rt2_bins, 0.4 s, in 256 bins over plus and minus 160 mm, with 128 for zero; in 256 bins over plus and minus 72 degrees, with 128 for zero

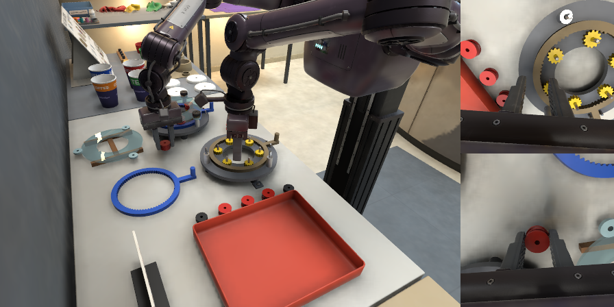R 583 -144 29, 0 0 -100, 100 0 0, 31. L 443 63 94, 0 0 -100, -50 -87 0, 30. Base. Camera 719 587 519, -35 -73 -59, -90 43 1

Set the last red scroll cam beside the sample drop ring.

0 128 129 128 128 128 128 219 128 129 128 128 128 128 186 128 128 128
